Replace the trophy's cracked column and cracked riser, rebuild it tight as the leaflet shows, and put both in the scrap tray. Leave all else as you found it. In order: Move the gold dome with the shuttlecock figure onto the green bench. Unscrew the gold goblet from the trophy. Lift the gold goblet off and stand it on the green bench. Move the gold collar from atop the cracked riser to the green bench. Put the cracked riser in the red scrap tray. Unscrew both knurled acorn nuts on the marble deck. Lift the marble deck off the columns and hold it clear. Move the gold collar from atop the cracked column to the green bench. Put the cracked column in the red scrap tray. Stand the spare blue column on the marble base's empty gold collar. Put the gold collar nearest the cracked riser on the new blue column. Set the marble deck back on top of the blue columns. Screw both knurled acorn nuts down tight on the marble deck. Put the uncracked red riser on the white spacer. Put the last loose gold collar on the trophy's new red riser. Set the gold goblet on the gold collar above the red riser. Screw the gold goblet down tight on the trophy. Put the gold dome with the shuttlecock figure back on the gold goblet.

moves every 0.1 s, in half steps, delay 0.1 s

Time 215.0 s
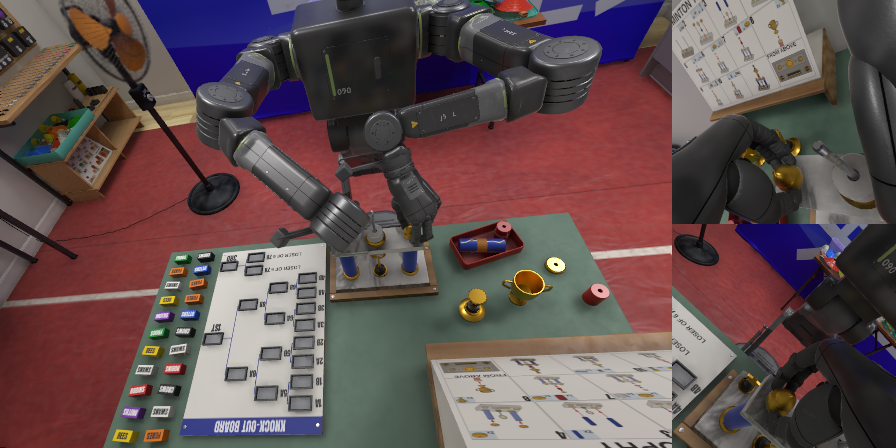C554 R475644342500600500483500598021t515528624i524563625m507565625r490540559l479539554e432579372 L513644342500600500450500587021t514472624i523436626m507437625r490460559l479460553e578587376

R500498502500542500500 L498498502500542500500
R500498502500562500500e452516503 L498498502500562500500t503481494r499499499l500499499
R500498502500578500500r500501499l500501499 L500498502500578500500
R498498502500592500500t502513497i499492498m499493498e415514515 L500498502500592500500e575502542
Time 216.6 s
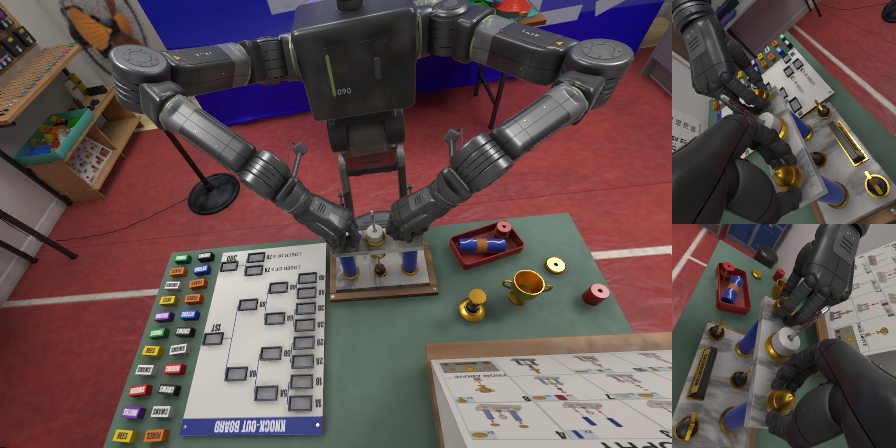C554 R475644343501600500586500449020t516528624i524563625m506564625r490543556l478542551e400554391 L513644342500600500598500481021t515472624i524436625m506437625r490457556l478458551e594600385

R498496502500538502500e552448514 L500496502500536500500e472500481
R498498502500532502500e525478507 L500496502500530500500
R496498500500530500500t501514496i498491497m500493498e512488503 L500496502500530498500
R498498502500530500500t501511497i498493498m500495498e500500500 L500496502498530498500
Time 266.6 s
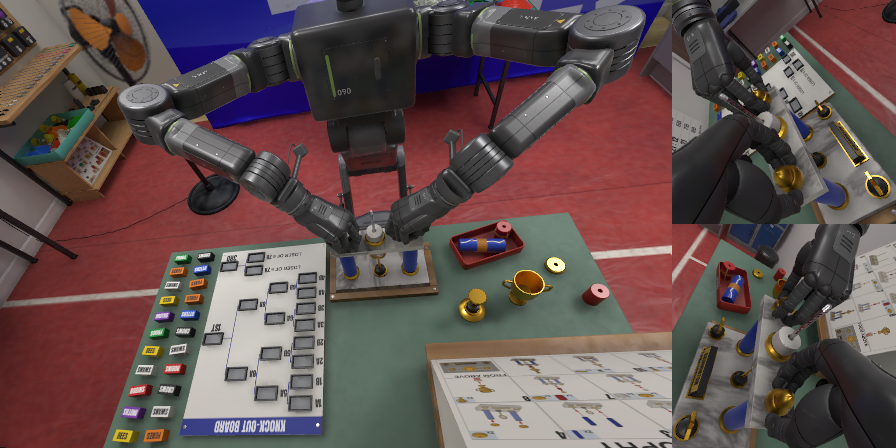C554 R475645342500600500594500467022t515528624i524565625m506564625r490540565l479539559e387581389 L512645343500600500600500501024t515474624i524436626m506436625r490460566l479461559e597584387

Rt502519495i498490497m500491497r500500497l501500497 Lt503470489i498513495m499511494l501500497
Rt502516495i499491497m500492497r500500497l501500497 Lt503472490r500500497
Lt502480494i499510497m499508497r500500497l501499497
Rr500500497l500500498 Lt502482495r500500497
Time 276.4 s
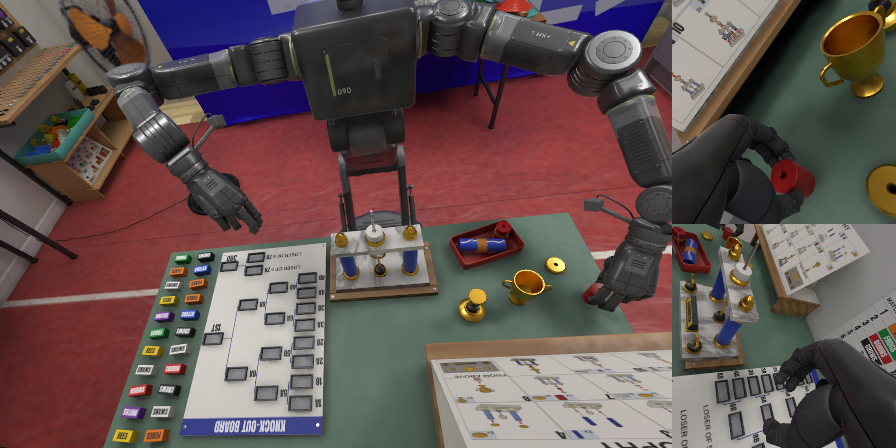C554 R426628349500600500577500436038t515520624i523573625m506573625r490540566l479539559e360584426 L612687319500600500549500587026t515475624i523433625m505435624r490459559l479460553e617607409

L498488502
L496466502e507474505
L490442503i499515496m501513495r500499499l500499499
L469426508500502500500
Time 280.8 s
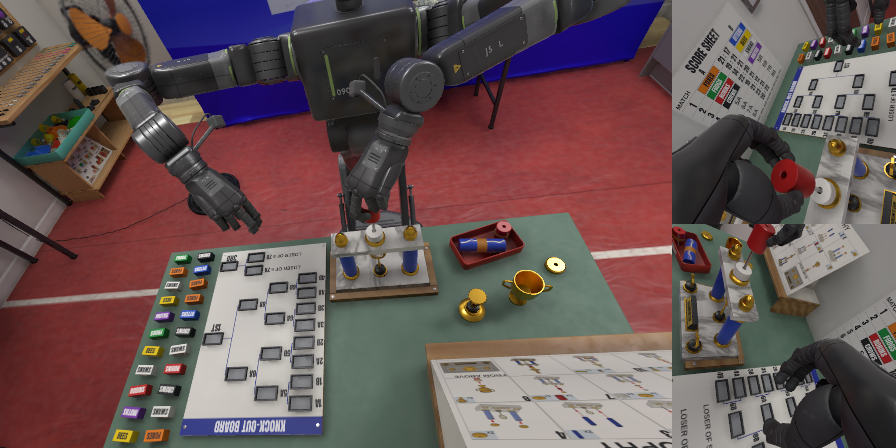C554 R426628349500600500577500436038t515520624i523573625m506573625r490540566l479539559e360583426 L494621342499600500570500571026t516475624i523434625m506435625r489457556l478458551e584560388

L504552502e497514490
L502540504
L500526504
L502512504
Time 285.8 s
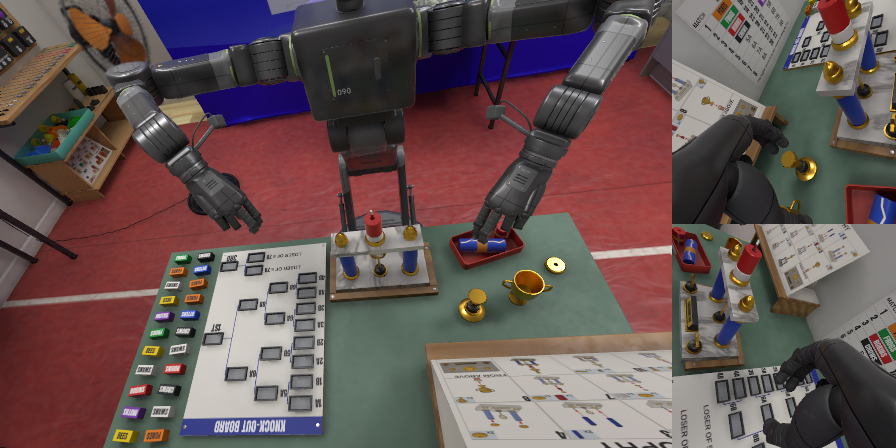C554 R426628349500600500577500436038t515520624i523573625m506573625r490540566l479539559e360584426 L559643341499600500570500571077t515499624i524408625m507407625r490460566l478461559e623584419

L599542499e521526542
L599544501e516520536
L597546501
L597548499
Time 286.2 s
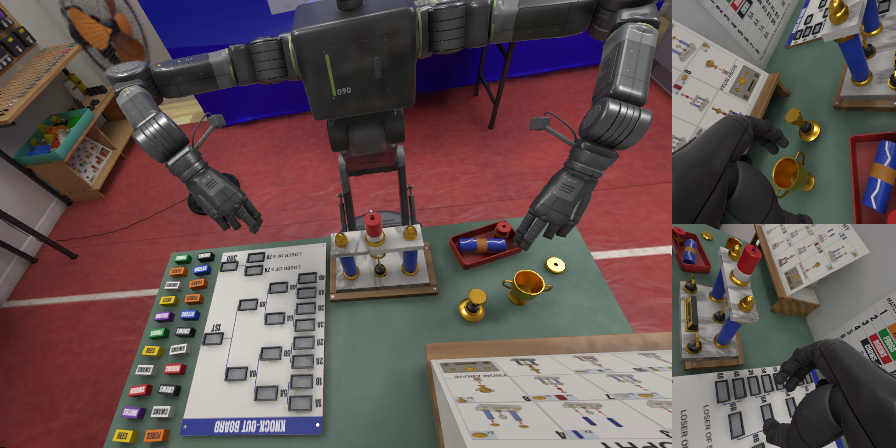C554 R426628349500600500577500436038t515520624i523573625m506573625r490540566l479539559e360583426 L580653341499600500570500571077t515499624i524408625m507407625r490460566l478461559e627590427

L586552498
L574560500
L556568500
L540574502
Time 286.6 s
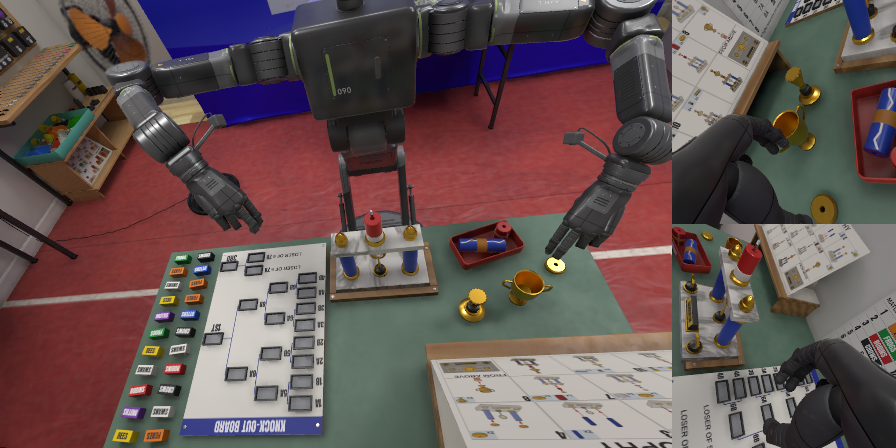C554 R426628349500600500577500436038t515520624i523573625m506573625r490540566l479539559e360583426 L596666341499600500570501571077t515499624i524408625m507407625r490460566l478461559e627594429

L524576501
L510574501e493514477
L502566500
L500550500
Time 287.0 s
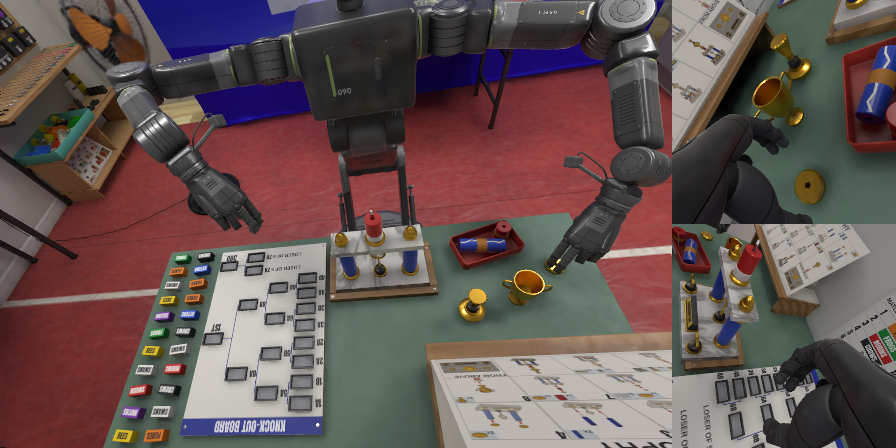C554 R426628349500600500577500436038t515520624i523573625m506573625r490540566l479539559e360584426 L600683341499600500570500571077t515499624i524408625m507407625r490460566l478461559e626598424

L500532502500498498500
hold
hold
hold
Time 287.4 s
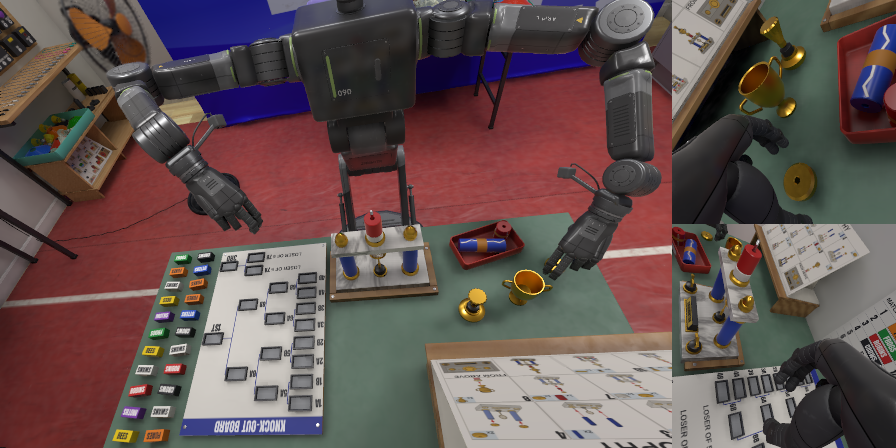C554 R426628349500600500577500436038t515520624i523573625m506573625r490540566l479539559e360584426 L600686341500600500570500571077t515499624i524408625m507407625r490460566l478461559e625600423

hold
hold
L496498500
hold
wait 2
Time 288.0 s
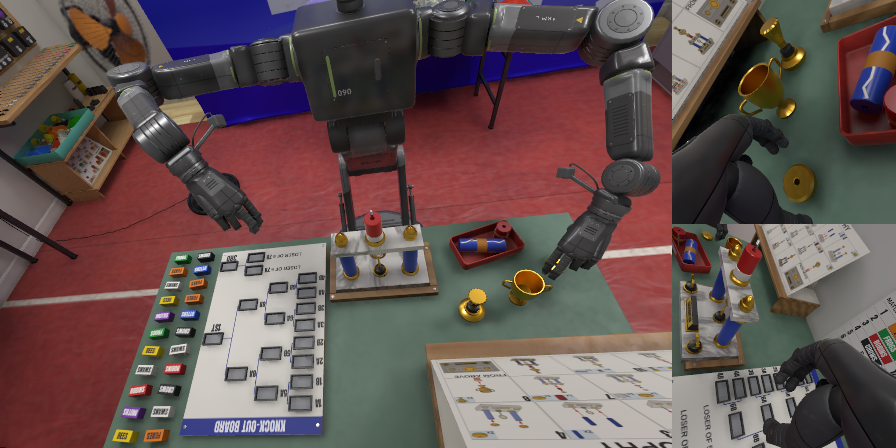C554 R426628349500600500577500436038t515520624i523573625m506573625r490540566l479539559e360584426 L600686341500600500570500572077t515499624i524408625m507407625r490460566l478461559e625599423

L500510500t500495500i500504500m500504500
L500522500t500494500i500505500m500505500
L500526500t500494500i500505500m500505500
L500522500t500495500i500505500m500505500
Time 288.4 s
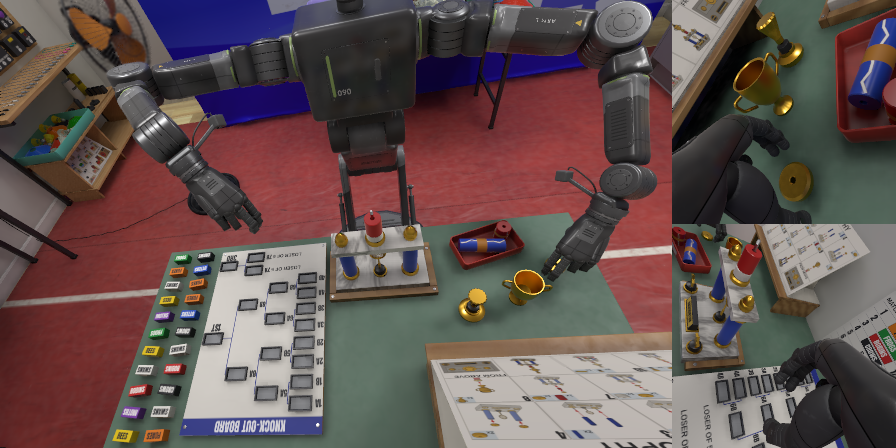C554 R426628349500600500577500436038t515520624i523573625m506573625r490540566l479539559e360584426 L600690341500600500570500572067t515494624i524413625m507412625r490460566l478461559e624601421

Lt500495500i500505500m500505500
L500500502t500495500i500505500m500505500
Lt500495500i500505500m500505500
Lt500496500i500505500m500505500
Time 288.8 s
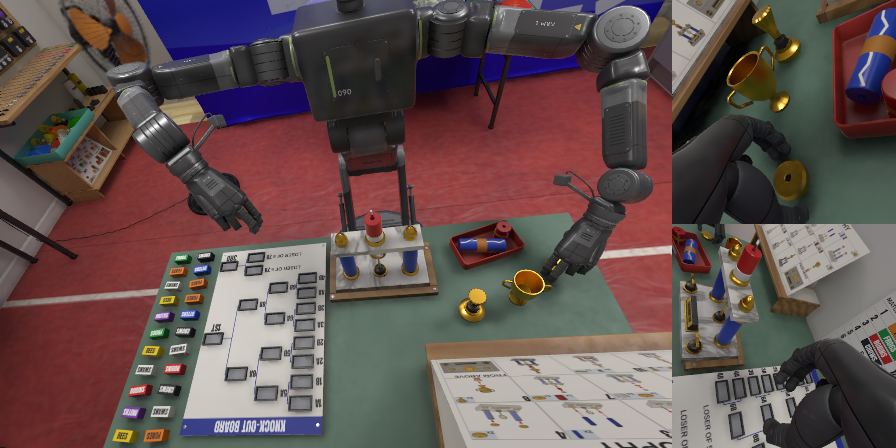C554 R426628349500600500577500436038t515520624i523573625m506573625r490540566l479539559e360584426 L600692341500600500570500571053t515487624i524420625m507419625r490460566l478461559e624602421

Lt500496500i500505500m500505500
Lt500496500i500505500m500505500
L500500500t500496500i500505500m500505500
Lt500496500i500505500m500505500
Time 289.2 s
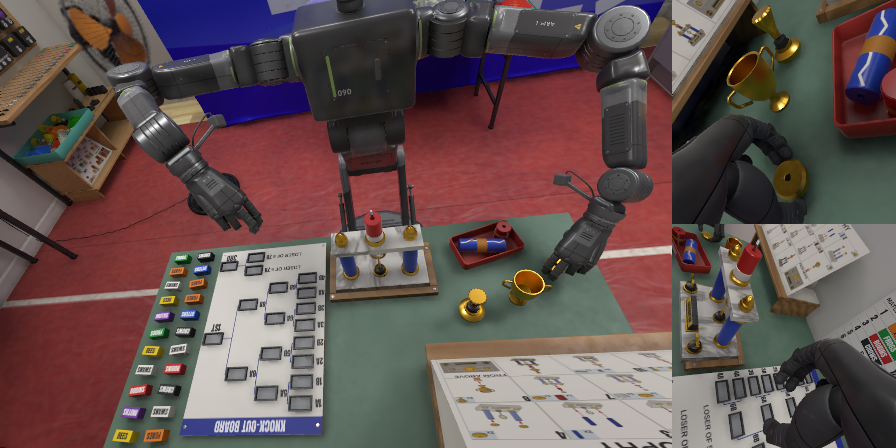C554 R426628349500600500577500436038t515520624i523573625m506573625r490540566l479539559e360584426 L600692340500600500570500572042t515482624i524426625m507425625r490460566l478461559e624602421

Lt500496500i500505500m500505500
Lt500496500i500505500m500505500
Li500502499m500502499
Lt501485497i499506498m499506497r500500498l501499498
Lt502474493i499511497m499511496r500500497
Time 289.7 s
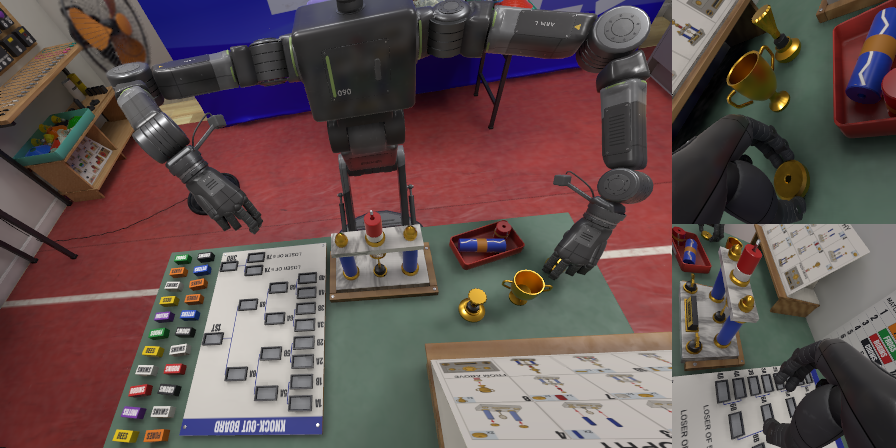C554 R426628349500600500577500436038t515520624i523573625m506573625r490540566l479539559e360584426 L600692340500600500570500571037t515481624i524429625m506429625r490460565l479461559e624602421

Lt502471492i499513497m499513496l501500497
Lt502472492i499514497m500514496r500500497l501500498
Lr500500497l500500498
Li498514497l500500498
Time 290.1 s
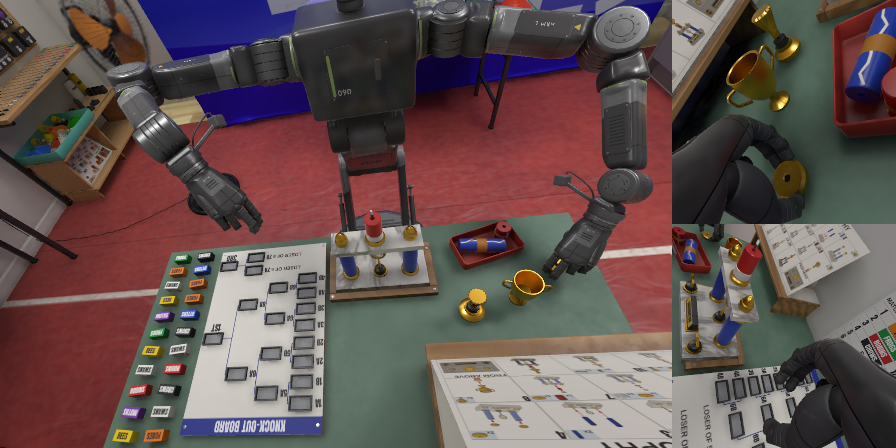C554 R426628349500600500577500436038t515520624i523573625m506573625r490540566l479539559e360584426 L600692340500600500570500571035t515479624i524430625m506429625r490460561l479460555e624602421

Lr500500497l500500498
hold
L498492502r500499497l500499498
L498472502
L492448501
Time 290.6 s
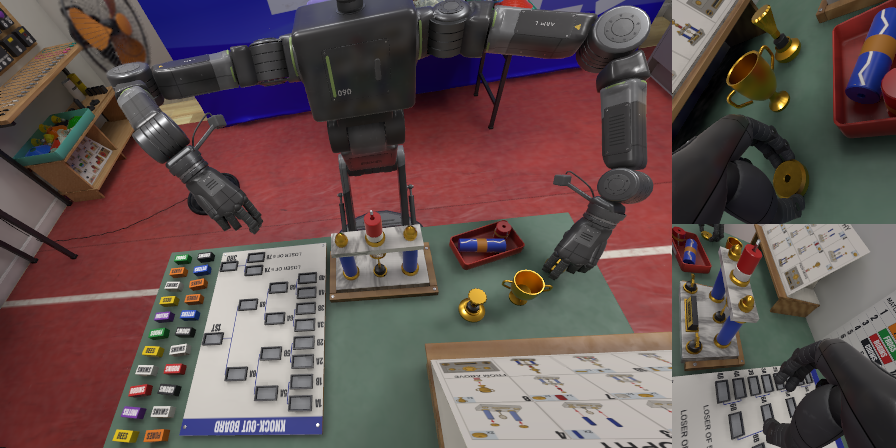C554 R426628349500600500577500436038t515520624i523573625m506573625r490540566l479539559e360584426 L600691341500600500570500571035t515479624i524430625m506429625r490459558l478460553e625601422

L472428501t503472492r500499498l500499498
L452418501e508464515
L432418504e505466508
L422422503r500498499e498468502
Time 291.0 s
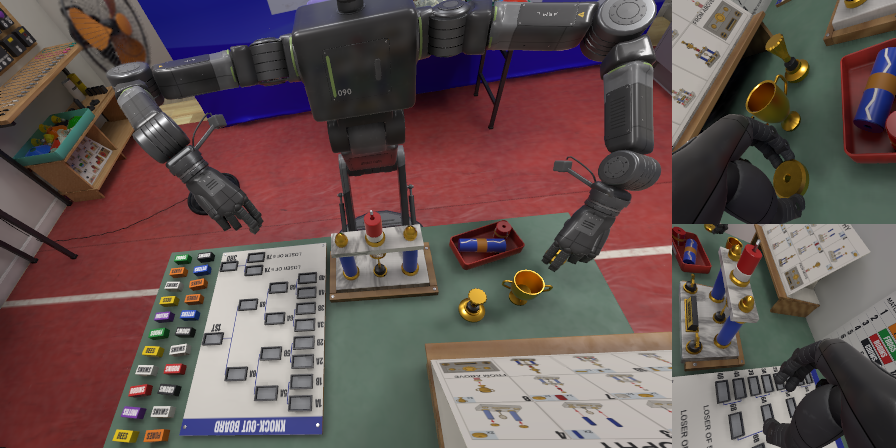C554 R426628349500600500577500436038t515520624i523573625m506573625r490540566l479539559e360583426 L593676341500600500570500572035t515479624i524430625m506429625r490458556l478459551e626595425

L416424501e498470498
L418424501e495472491
L418424503e492468487
L418422503
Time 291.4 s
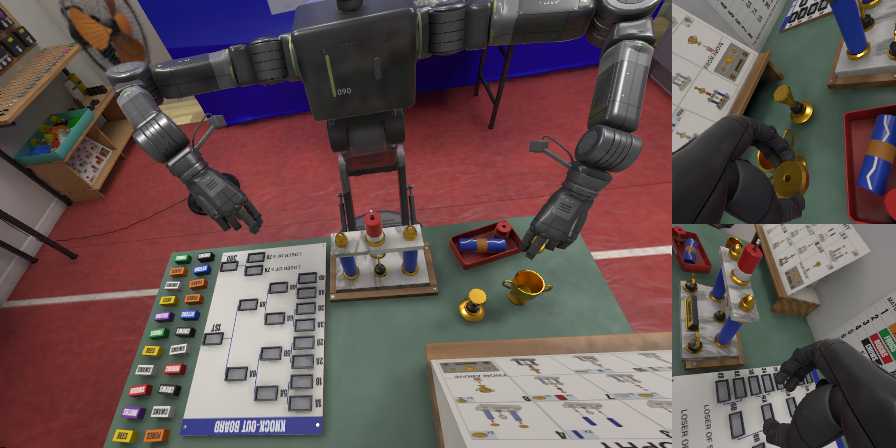C554 R426628349500600500577500436038t515520624i523573625m506573625r490540566l479539559e360584426 L575660341501600500570500572035t515479624i524430625m506429625r490457555l478459551e625588423

L418424503
L416424503
L414426502
L412428502e472456461
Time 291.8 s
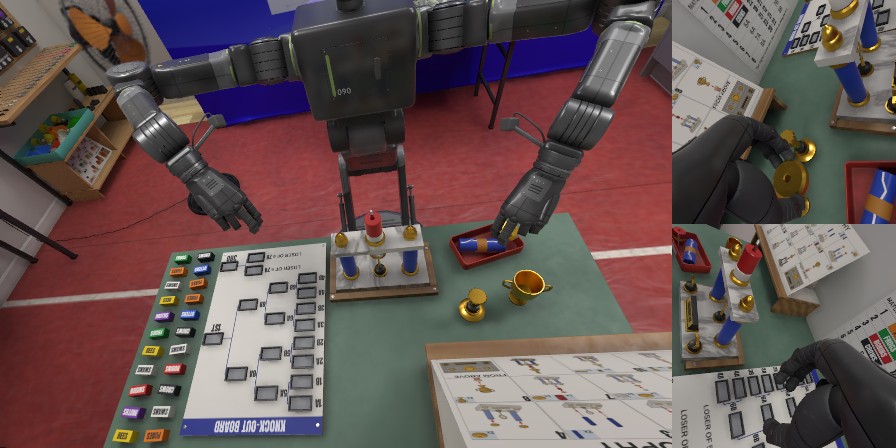C554 R426628349500600500577500436038t515520624i523573625m506573625r490540566l479539559e360584426 L555642341501600500570500572035t515479624i524430625m506429625r490457555l478459551e621581417

L410434504500502502500e465450460
L406436504e459448456
L404442503e453452453
L404448503e444450452
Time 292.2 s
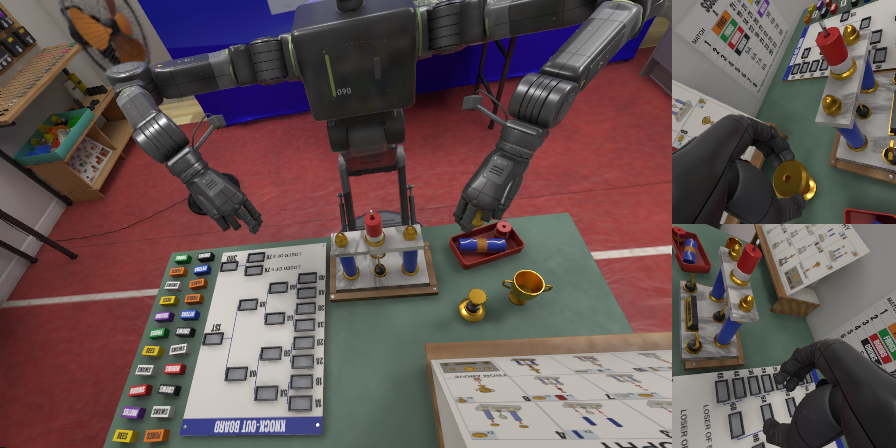C554 R426628349500600500577500436038t515520624i523573625m506573625r490540566l479539559e360583426 L538630342500600500570500571035t515479624i524430625m506429625r490457555l478459551e613570408

L402452503
L400450503
L400450503
L402452503e424452464
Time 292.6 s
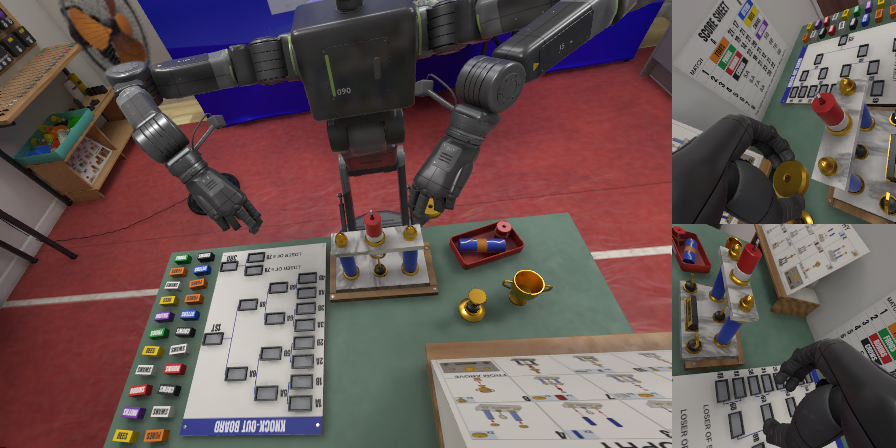C554 R426628349500600500577500436038t515520624i523573625m506573625r490540566l479539559e360583426 L516620342500600500570500571035t515479624i524430625m506429625r490457555l478459551e599560398

L402458505
L408468506
L438498505
L472524503
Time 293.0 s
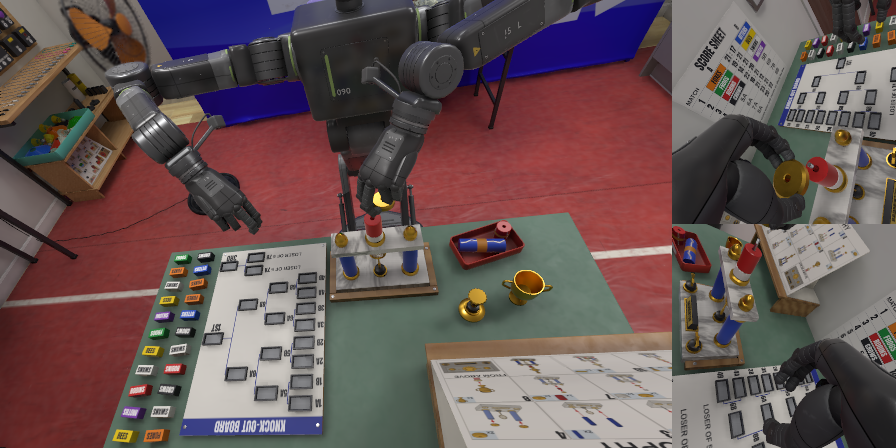C554 R426628349500600500577500436038t515520624i523573625m506573625r490540566l479539559e360583426 L495613342500600500570500571035t515479624i524430625m506429625r490457555l478459551e583554391

L496524502
hold
hold
hold
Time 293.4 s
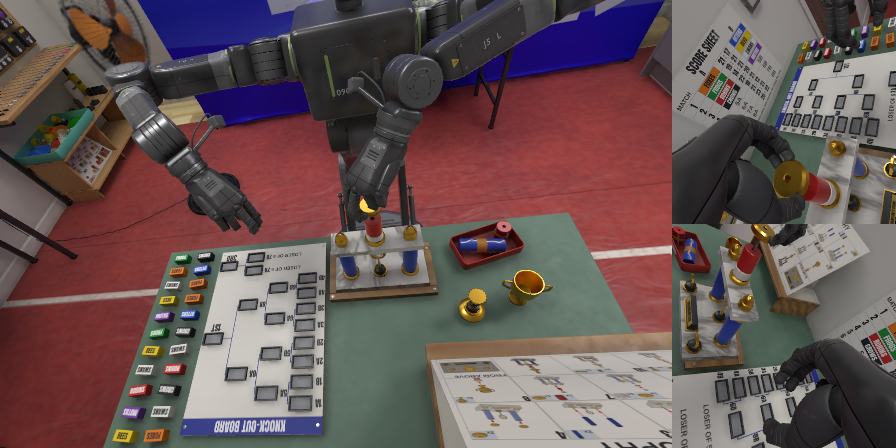C554 R426628349500600500577500436038t515520624i523573625m506573625r490540566l479539559e361583426 L494617342500600500570500571035t515479624i524430625m506429625r490457555l478459551e583555390

L500498502
hold
hold
L506498501
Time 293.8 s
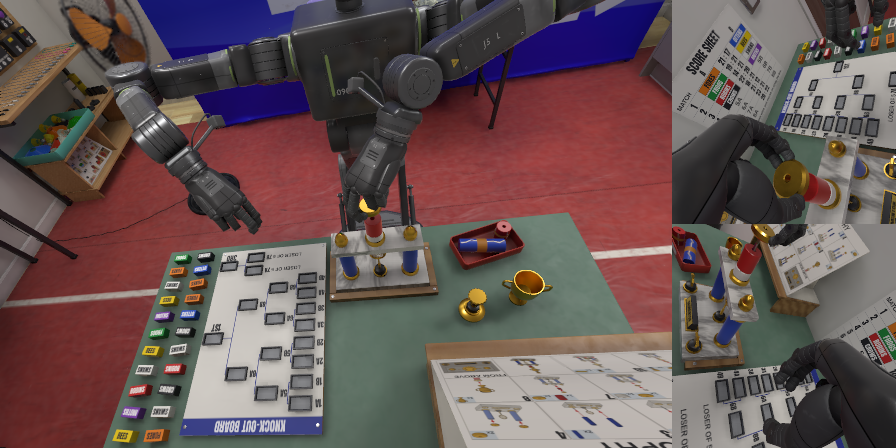C554 R426628349501600500577499436038t515520624i523573625m506573625r490540566l479539559e360584426 L493617342500600500570500571035t515479624i524430625m506429625r490457555l478459551e583555390

hold
hold
hold
L500502504502500500500
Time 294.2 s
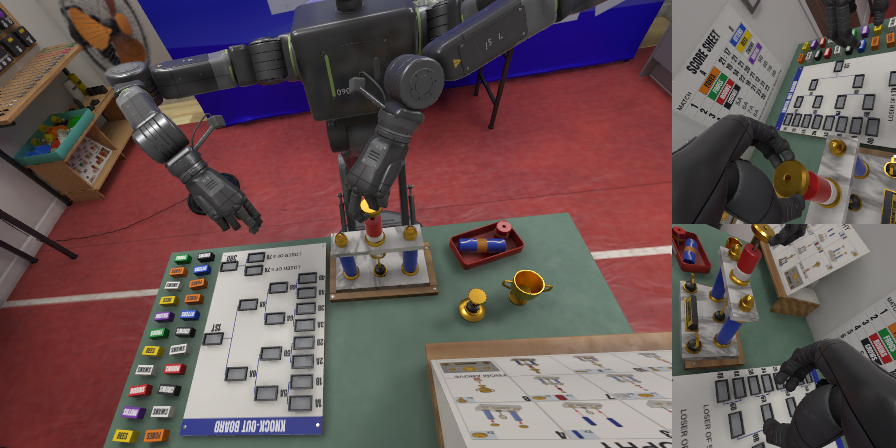C554 R426628349500600500577500436038t515520624i523573625m506573625r490540566l479539559e360584426 L494617342500600500570500571035t515479624i524430625m506429625r490457555l478459551e583555390

L500506504
L502506502
L504506502
L504512504e496498498
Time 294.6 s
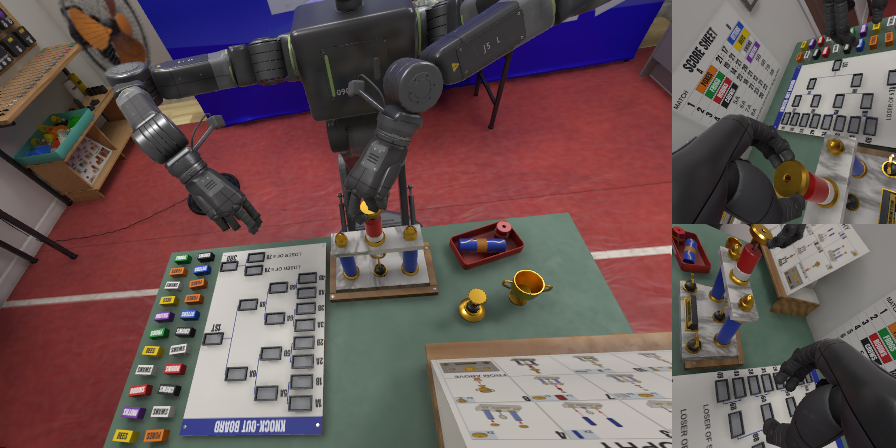C554 R426628349500600500577500436038t515520624i523573625m506573625r490540566l479539559e360584426 L494619342500600501570499571035t515479624i524430625m506429625r490457555l478459551e583555389

L502520504
L500526502
L502528502
L502518502
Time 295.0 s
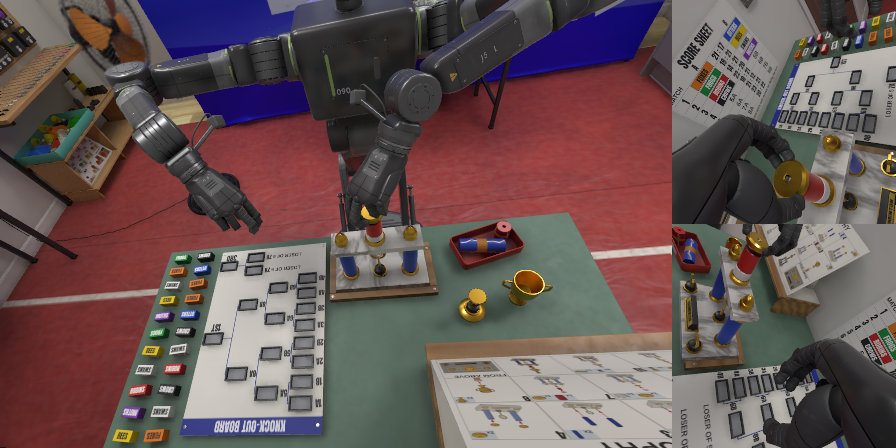C554 R426628349500600500577500436038t515520624i523573625m506573625r490540566l479539559e360583426 L494625342500600501570499571035t515479624i524430625m506429625r490457555l478459551e582557388

hold
L502500504
hold
Lt502478495i498511498m500510497
Lt501493499i499504499m500504499
Lt500501500i500499500m500499500
Lt500501500i500499500
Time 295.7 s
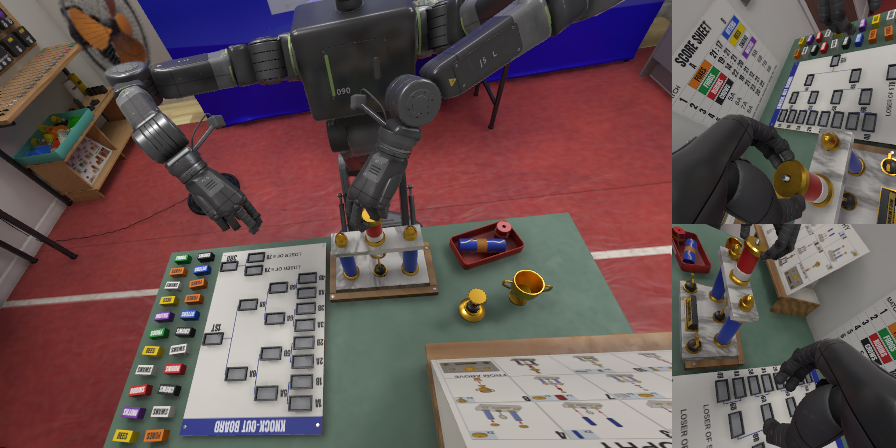C554 R426628349500600500577500436038t515520624i523573625m506573625r490540566l479539559e360583426 L494625342500600501570500571037t515481624i524429625m506428625r490457555l478459551e582557388

Lt500501500i500498500m500498500
Lt500502500i500498500m500498500
Lt500505500i500494500m500494500r500501501l500501501
Lt500509500i500489500m500490500r500501502
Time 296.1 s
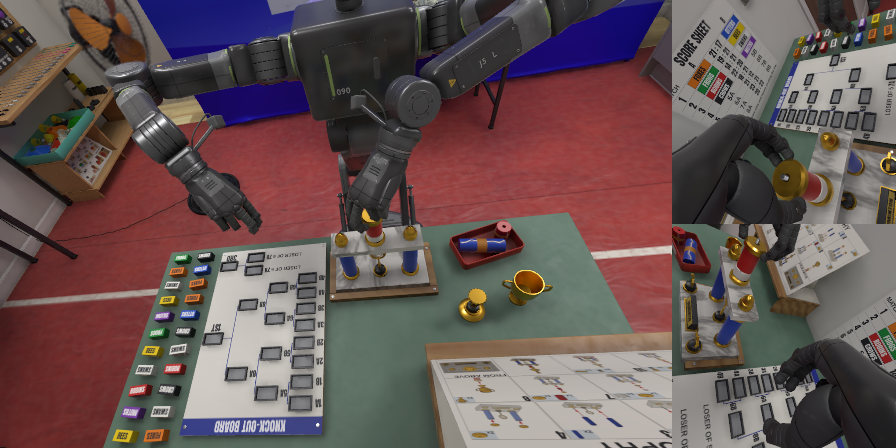C554 R426628349500600500577500436038t515520624i523573625m506573625r490540566l479539559e360583426 L494625342500600501570499571044t515484624i524426625m506425625r490457556l478459551e582557388

L502496502t500507500i500491500r500502506l500501504
Lt500503500r500501504l501501504
Lm500499500r500502506l501501506
Lr500501505
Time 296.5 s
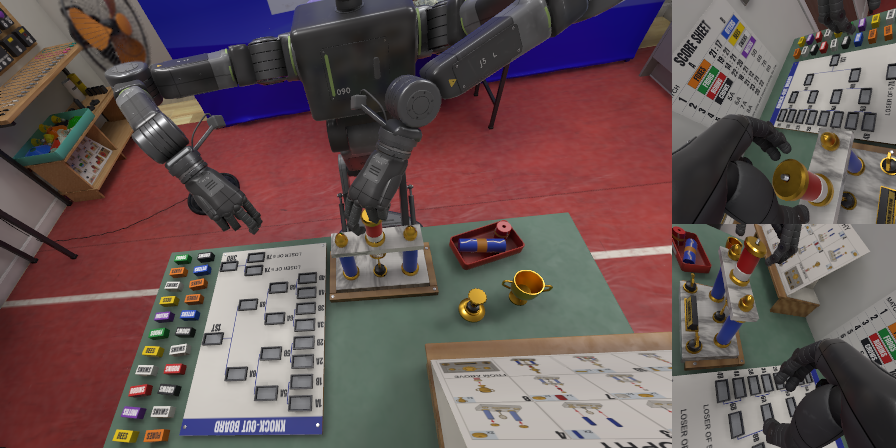C554 R426628349500600500577500436038t515520624i523573625m506573625r490540566l479539559e360583426 L494625342500600501570499571058t515490624i524417625m506417625r490459561l478461556e582557388

Ll500500504
hold
Lr500500501
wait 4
L504498504
hold
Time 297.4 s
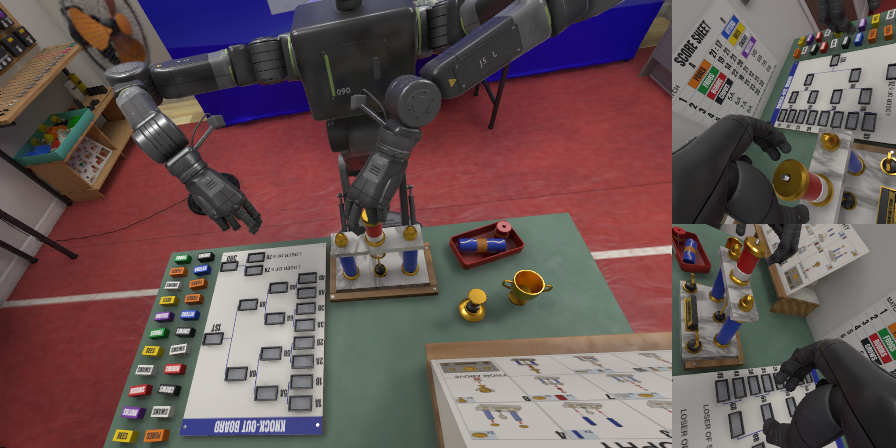C554 R426628349500600500577500436038t515520624i523573625m506573625r490540566l479539559e360583426 L494625342500600501570499571058t515490624i524417625m506417625r490460566l478461560e582557388

L502498504
hold
hold
L502480502
L502464502
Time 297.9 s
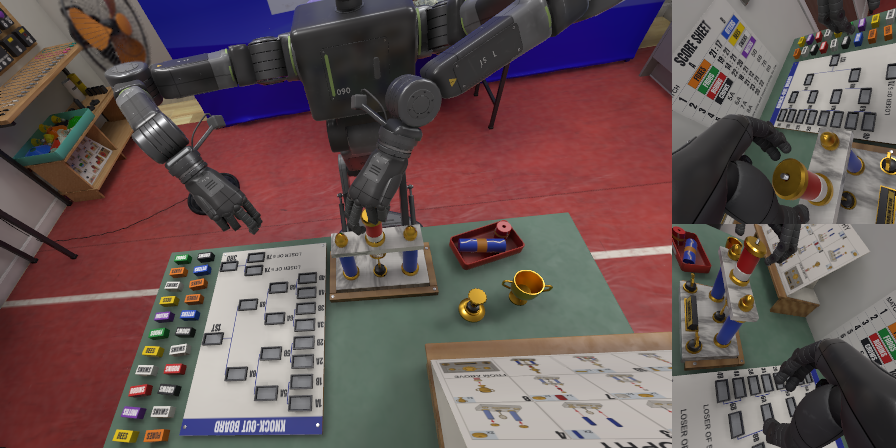C554 R426628349500600500577500436038t515520624i523573625m506573625r490540566l479539559e360583426 L494624342500600501570499571058t515490624i524417625m506417625r490460566l478461560e582557389

L502460504
L502466504
L504478502e497488506
hold
